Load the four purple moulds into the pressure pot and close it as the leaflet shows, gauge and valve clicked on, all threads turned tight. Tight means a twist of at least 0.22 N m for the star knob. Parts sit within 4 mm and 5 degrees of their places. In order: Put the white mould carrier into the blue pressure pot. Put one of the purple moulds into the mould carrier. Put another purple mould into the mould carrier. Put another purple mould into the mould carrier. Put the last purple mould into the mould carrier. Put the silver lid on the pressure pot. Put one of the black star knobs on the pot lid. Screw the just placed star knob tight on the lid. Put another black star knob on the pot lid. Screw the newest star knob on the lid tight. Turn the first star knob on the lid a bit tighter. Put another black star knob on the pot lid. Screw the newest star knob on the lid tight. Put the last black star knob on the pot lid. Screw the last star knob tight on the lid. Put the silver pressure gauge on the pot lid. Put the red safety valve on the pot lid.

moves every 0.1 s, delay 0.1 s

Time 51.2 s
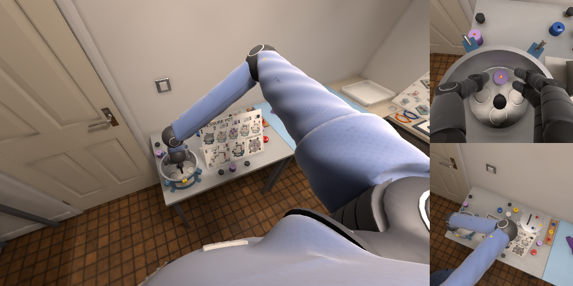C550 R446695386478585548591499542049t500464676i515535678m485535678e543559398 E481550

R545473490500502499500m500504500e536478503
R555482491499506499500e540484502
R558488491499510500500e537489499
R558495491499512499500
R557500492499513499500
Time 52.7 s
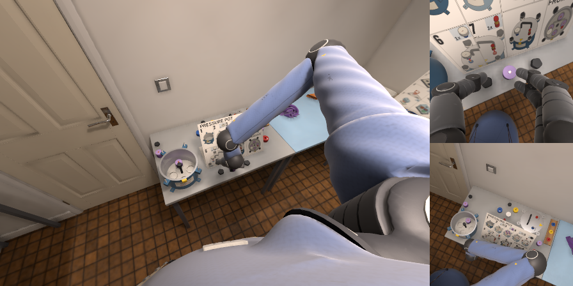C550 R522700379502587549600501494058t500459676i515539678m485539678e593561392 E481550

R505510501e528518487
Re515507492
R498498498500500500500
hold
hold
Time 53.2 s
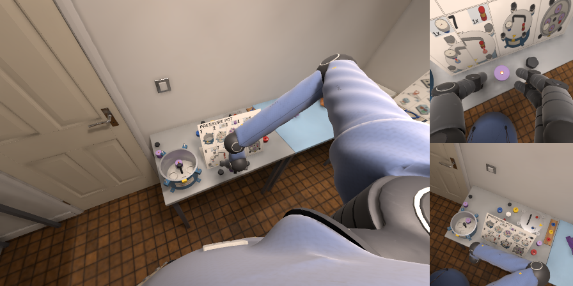C550 R526706380503587549600500493058t500459676i515539678m485539678e602569388 E481550

hold
hold
hold
R498499498
hold
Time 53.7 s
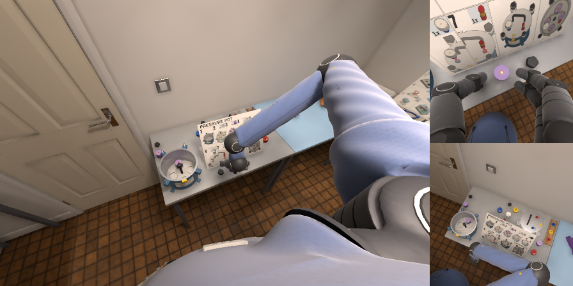C550 R526706380503587549600500493058t500459676i515539678m485539678e603569388 E481550

hold
R499498498
hold
R499502500e512506495
R500509503e521518488
R501518506e530529482
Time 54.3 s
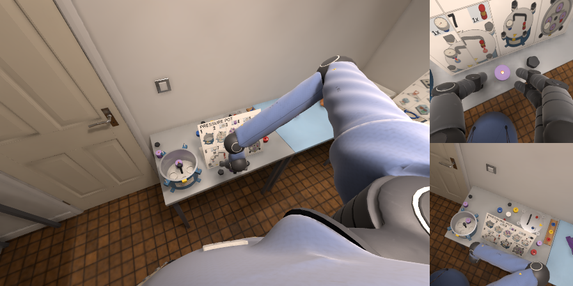C550 R526707380503587549600500493058t500459676i515539678m485539678e603570387 E481550

R501526509e532534479
R501526508e524524484
R500520506e514513490
R498511503
hold
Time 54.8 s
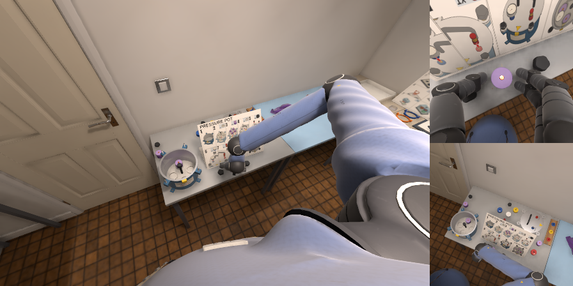C550 R526719385504587549600500493058t500459676i515539678m485539678e611583381 E481550

hold
hold
hold
Rt500508500i500492500m500491500
Rt500512500i500488500m500488500
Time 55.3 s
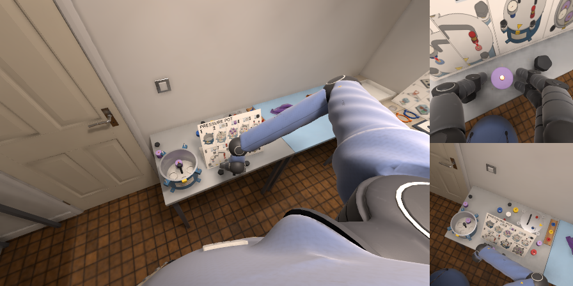C550 R526720385503587549600500493057t500459676i515539678m485539678e612583381 E481550

Rt500512500i500489500m500488500
Rt500503499i500497499m500497499
Rt500512496i500491498m500490497
Rt500523492i500483495m500482494
Rt500529488i500478493m500477492
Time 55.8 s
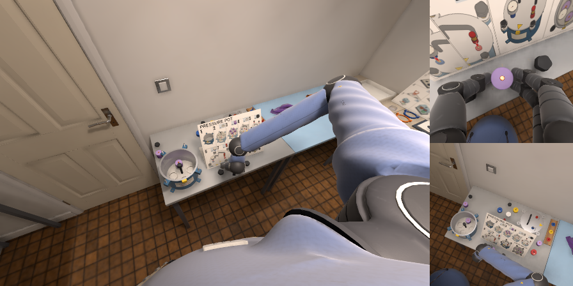C550 R526720385503587549600500493036t500470676i515528677m485529678e613583380 E481550

Rt500527489
Rt500527489i500478493m500476492
Rt500525491i500479494m500477493
Rt500524491i500480494m500478493
Rt500523492i500481494m500480494
Rt500522492i500483494m500481494
R499494499t500520493i500484495m500482495
R498487499t500519494m500483495
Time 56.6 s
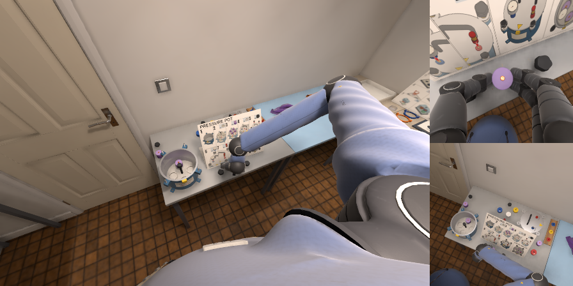C550 R526719385503587549600500493032t500472675i515527677m485527678e613583380 E481550

R493477498500501500500t500518494i500485496m500484495
R487467497500502499500i500486496
R480462497500505499500t500518494i500487496m500485495e465486519
R475463499500511499500t500517495e448485525
R473466499499514499500t500516495m500486496e436479526
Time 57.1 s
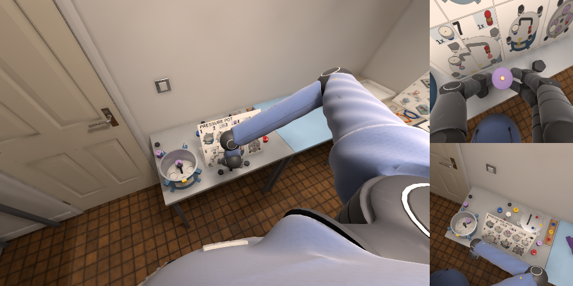C550 R519704385506587549599501486033t500472676i515527678m485527678e600577387 E481550

R473469499499516499500i500488496e427463527
R475472499500516498500m500487496e422452525
R476473499500516498500t500516495e426451517
R475474499499517498500e434453511
R469470499499520499500e432451505
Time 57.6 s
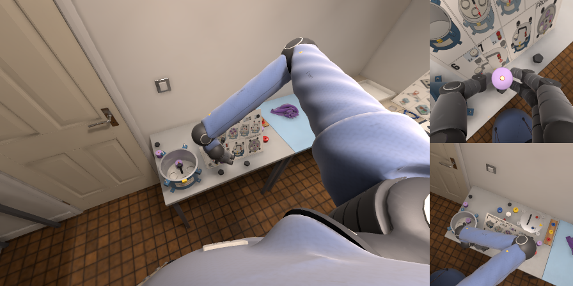C550 R509691384518588545592501462033t500472676i515527677m485527678e570560397 E481550

R461467499499523499500e431454500
R453467498499525499500e434458496
R449472498498526499500e434458491
R447483497498526499500e432465487
R445493496499525500500e429471482
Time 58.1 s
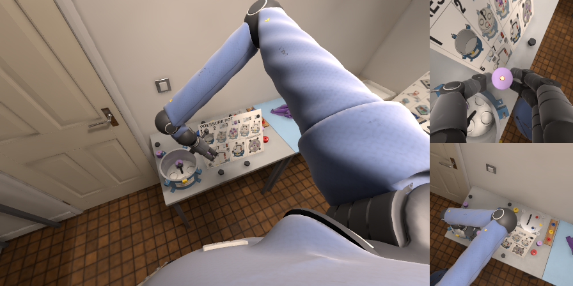C550 R485677384537588530565499424033t500471676i515527677m485527678e528532395 E481550

R446506495499522500500e427478478
R448516495499518500500e433493478
R455527495500511501500e449515484
R463536495500504501500
R478543498
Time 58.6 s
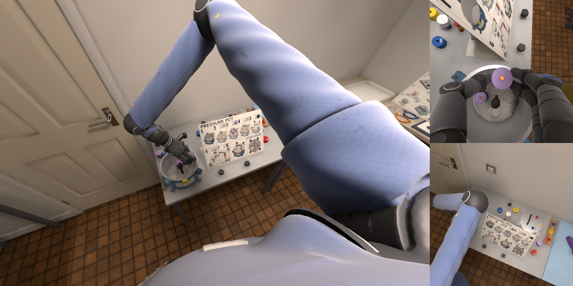C550 R461687382544588519542499409033t500471676i515527677m485527678e497533386 E481550

R493547500500500501500
R502547501
R504542501e502541503
R504532500
R502521499
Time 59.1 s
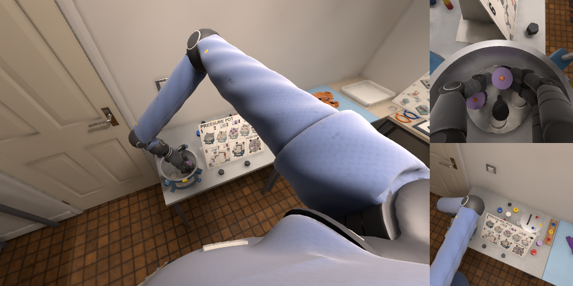C550 R460708383544588518542498409033t500471676i515527677m485527678e493550385 E481550

R500509499
hold
R500499499
hold
hold
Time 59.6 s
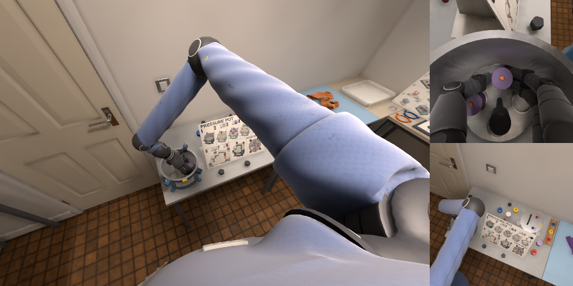C550 R460712383543588519542499409033t500471676i515527677m485527678e493555385 E481550

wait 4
R500499500
R501500500
R501502500
R500503500
R500504499
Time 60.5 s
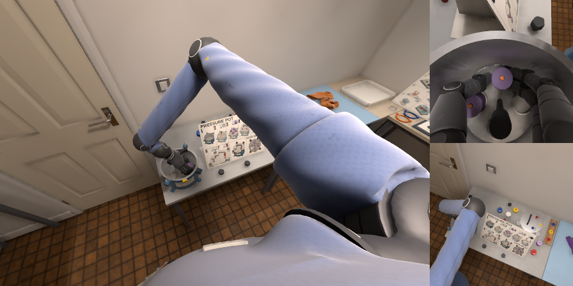C550 R461714383543588519542499409033t500471676i515527677m485527678e494556385 E481550

R500504499
R500504499
R499504499
R500498499
hold
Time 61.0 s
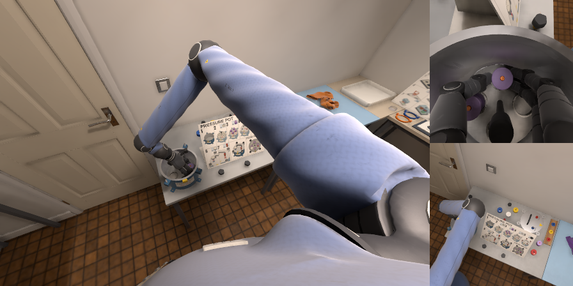C550 R461715384543588519542499409033t500472676i515527677m485527678e493558386 E481550

R500499499
hold
hold
hold
Rt500510497i500492498m500491498
Rt500502500i500498500m500498500
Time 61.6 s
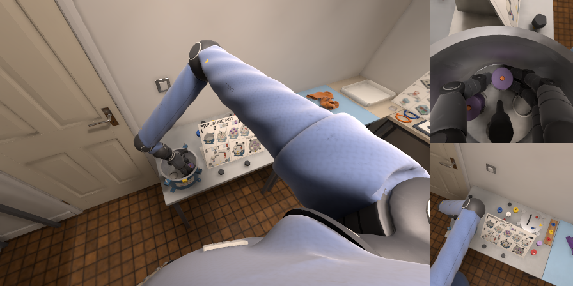C550 R461715383543588519542499409033t500472676i515527677m485527678e494557385 E481550

Rt500499500i500501500m500501500
Rt500498500i500502500m500502500
Rt500497500i500503500m500503500
Rt500495500i500505500m500505500
Rt500495500i500505500m500506500
Rm500504499
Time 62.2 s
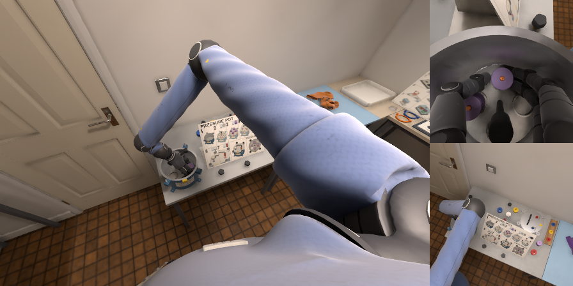C550 R461715383543588519542499409046t500465676i515533678m485534678e494557385 E481550

hold
hold
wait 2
R499490499
R498480498
R496465497
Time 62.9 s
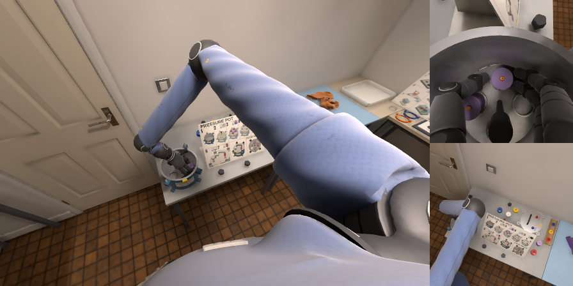C550 R461713383543588519542499409049t500463676i515535678m485535678e494554386 E481550

R495455497
R496447503e506462501
R499446510t500496500i500505500m500504500e510458501
R504449522
R509453532500499499500
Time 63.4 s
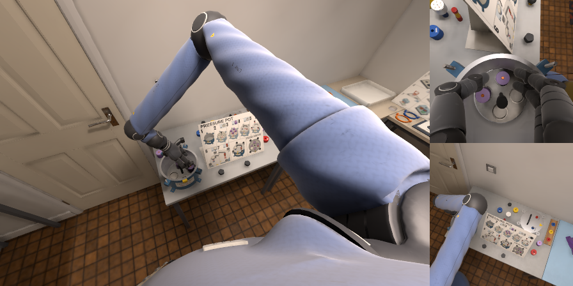C550 R459691385542588519543499410051t500463676i515535678m485536678e498538387 E481550

R513457539500497499500t500498500
R515460541500495499500
R517461542500493499500
R518461541501491499500e525468500
R521463540501488499500e526468499
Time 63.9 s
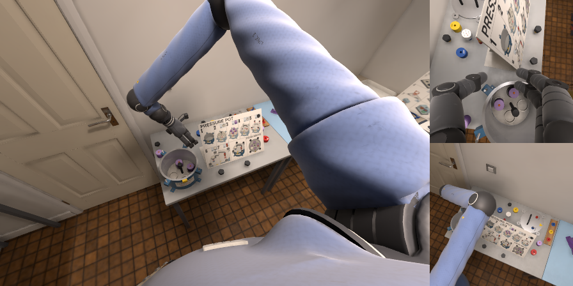C550 R466669405542588522549499413058t500459676i515539678m485539677e511520388 E481550

R524464539501487499500e531469499
R530466537501486499500e538471499
R535469534501485500500e543473499
R542476531501485500500
R546482530502485500500
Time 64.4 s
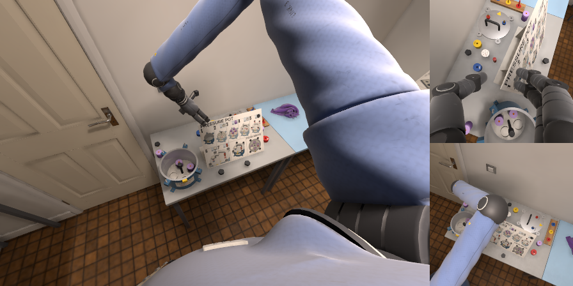C550 R483650428535588533570499429058t500459676i515539678m485539677e535500387 E481550

R549491530502485499500
R550497529501485499500e554496500
R550502529501485500500e555497498
R549505530502485500500
R549507531502485500500
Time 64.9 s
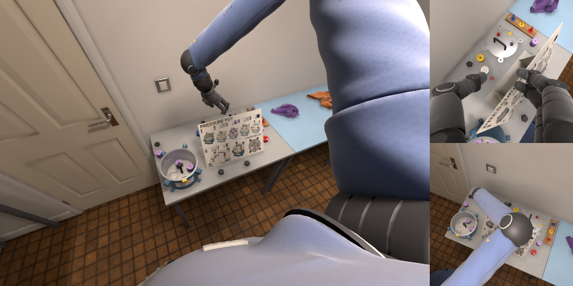C550 R506648443527587542586499448058t500459676i515539678m485539677e558496386 E481550

R549510531502485500500e568520498
R548511531502485500500e574528496
R548512532502485500500e573532493
R548513532502485501500e569532489
R548514531502484501500e566533486
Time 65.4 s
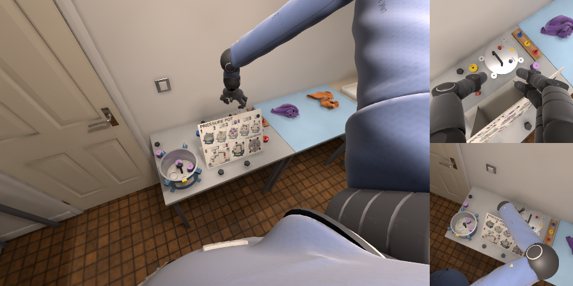C550 R531654461515586549596499474058t500459676i515539678m485539677e592505383 E481550

R547516530502484501500e562535484
R547517529502485501500e556535483
R547518527502485501500e549535483
R546519525502485501500e550544481
R546522522502485501500e553555477
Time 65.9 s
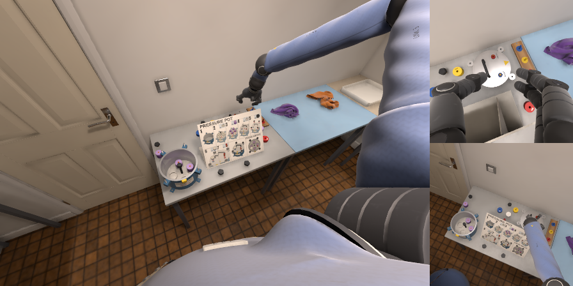C550 R556663477500585552600499501058t500459676i515539678m485539677e621520375 E481550

R548525518502486501500e548556476
R547530509502487501500e540553477
R543535499502488501500e531542479
R535540485502490501500
R524542474501492501500
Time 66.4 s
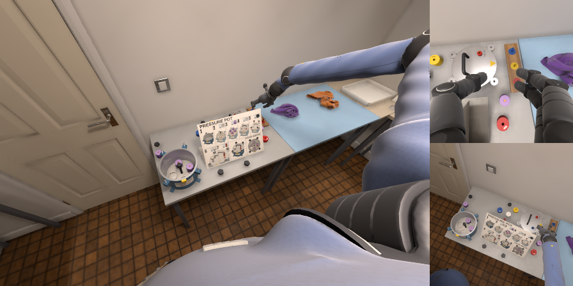C550 R581681483486584552596499527058t500459676i515539678m485539677e645546361 E481550

R514541467501494501500
R507539467
R502532475501498500500
R499523485
R499512494e501516498
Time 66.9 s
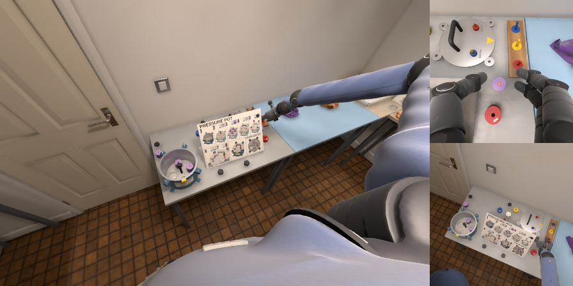C550 R587700470482584551594500534058t500459676i515539678m485539677e649553357 E481550

Re501512499
hold
R498497498
R499497499
R499505498e497509503
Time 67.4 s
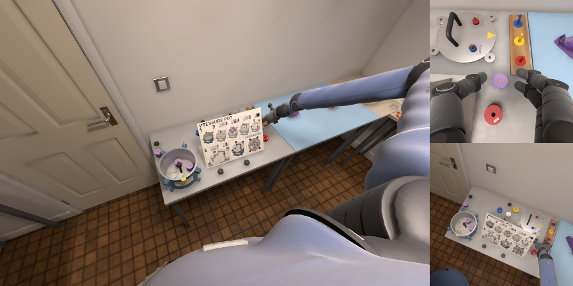C550 R587702469481584551594500535058t500459676i515539678m485539677e650555356 E481550

R499513498e497517502
R499522498e494522504
R500527498e488518510
R499527497
R498518498
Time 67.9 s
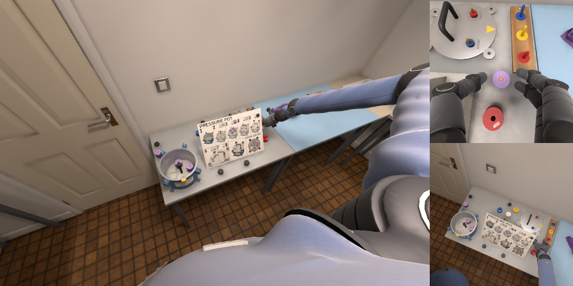C550 R586714469481584551594500535058t500459676i515539678m485539677e647563359 E481550

R500508499
hold
hold
R499498498
hold
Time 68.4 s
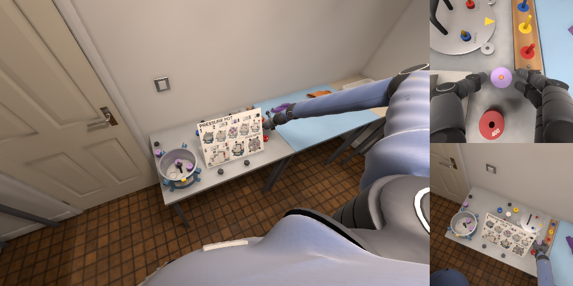C550 R587717468481584551594500535058t500459676i515539678m485539677e646565360 E481550

hold
Rt500506500i500494500m500494500
Rt500512500i500488500m500489500
Rt500512500i500488500m500489500
Rt500502500i500499500m500499500
Rt500509497i500494498m500494498
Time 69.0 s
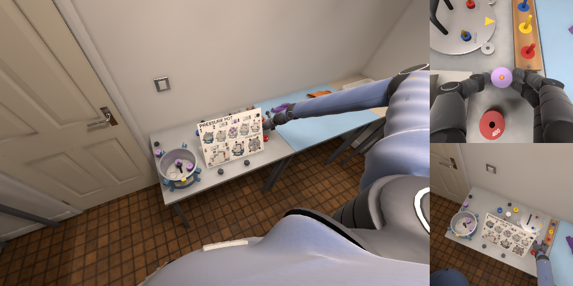C550 R587717468481584551594500535039t500469677i515530678m485530678e646565360 E481550

Rt500520493i500485495m500486496
Rt500529488i500477492m500478493
Rt500526489i500478493
Rt500527489i500477493m500478493
Ri500477493
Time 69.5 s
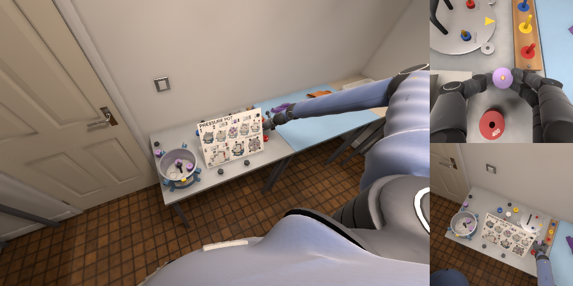C550 R587717468481584551594500535032t500473675i515528677m485527677e646565360 E481550

hold
Ri500478493
hold
Rt500525491i500479494m500480494
hold
R499497499
Rt500523491i500481493m500482494
Rt500521492i500482494m500483495
Rt500520493i500483495m500484495
Rt500519493i500484495m500485495
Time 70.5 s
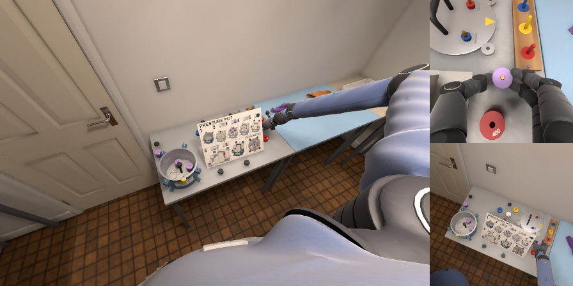C550 R586717468481584551594500535032t500473675i515527677m485527677e646565360 E481550

hold
R501492497t500518494i500485496m500486496
R504484495
R513475489500501500500
R522469481500502500500
R528467471500505500500t500517494i500485495m500487496e535494462
